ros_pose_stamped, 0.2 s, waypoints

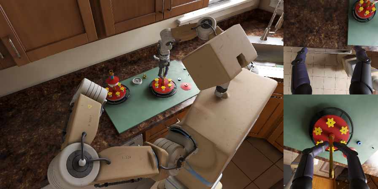R 464 -245 127, 0 0 -100, 10 -100 0, 8, tips 0 -12 146, 0 12 146. L 407 351 294, 47 -8 -88, -17 -98 0, 126, tips 0 75 146, 0 -74 147. Base. Camera -127 521 917, 52 -49 -70, -72 -70 -4
right_pose: {position: {x: 0.4645, y: -0.2453, z: 0.1266}, orientation: {x: 0.999, y: 0.049, z: 0.000, w: 0.001}}
right_gripper: {position: 0.0076}
right_thumb: {thumb_x: 0.0000, thumb_y: -0.0118, thumb_z: 0.1458}
right_index: {index_x: 0.0000, index_y: 0.0124, index_z: 0.1463}
left_pose: {position: {x: 0.4073, y: 0.3513, z: 0.2940}, orientation: {x: 0.966, y: -0.085, z: 0.243, w: 0.021}}
left_gripper: {position: 0.1261}
left_thumb: {thumb_x: 0.0000, thumb_y: 0.0746, thumb_z: 0.1460}
left_index: {index_x: 0.0000, index_y: -0.0740, index_z: 0.1466}
base: {forward: 0.0000, left: 0.0000, turn_left: 0.000}

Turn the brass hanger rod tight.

right_pose: {position: {x: 0.4644, y: -0.2456, z: 0.1252}, orientation: {x: 0.980, y: -0.197, z: -0.001, w: 0.001}}
right_gripper: {position: 0.0000}
right_thumb: {thumb_x: 0.0000, thumb_y: -0.0027, thumb_z: 0.1419}
right_index: {index_x: 0.0000, index_y: 0.0000, index_z: 0.1413}
left_pose: {position: {x: 0.4073, y: 0.3510, z: 0.2941}, orientation: {x: 0.966, y: -0.085, z: 0.242, w: 0.021}}
